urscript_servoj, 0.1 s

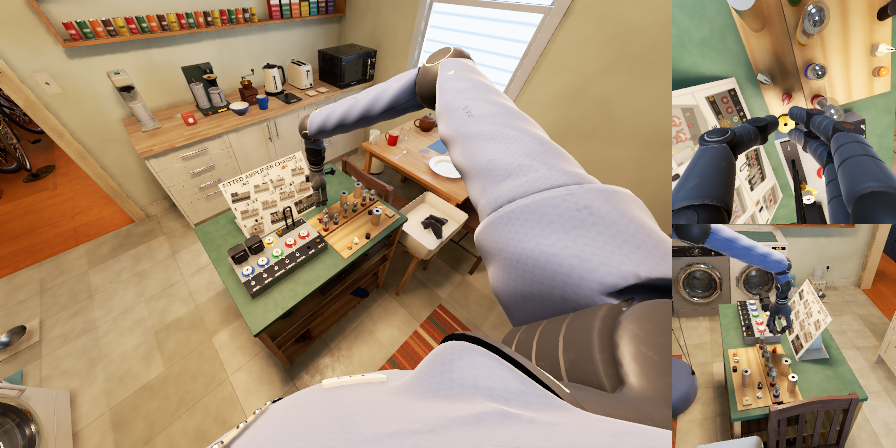R joints 97 22 -125 77 -59 14 -38, 910 -165 993, -1 1 -100, -100 -7 1, 11, tips 0 -18 176, 15 15 178, -15 15 178. Torso joints 903. Base. Head -17 49. Camera 150 -14 1719, 62 -20 -76, -29 -96 1
servoj([1.6981, 0.3908, -2.1793, 1.3433, -1.0350, 0.2386, -0.6563])
rq_move(237)
set_thumb([0.000, -0.018, 0.176])
set_index([0.015, 0.015, 0.178])
set_middle([-0.015, 0.015, 0.178])
set_torso([0.903])
set_base([0.000, 0.000, 0.0000])
set_head([-0.2944, 0.8471])

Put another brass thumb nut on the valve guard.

servoj([1.7013, 0.3638, -2.1818, 1.3660, -1.0274, 0.2231, -0.9668])
rq_move(255)
set_thumb([0.000, -0.004, 0.170])
set_index([0.015, 0.003, 0.173])
set_middle([-0.015, 0.005, 0.173])
set_base([0.000, 0.000, -0.0001])
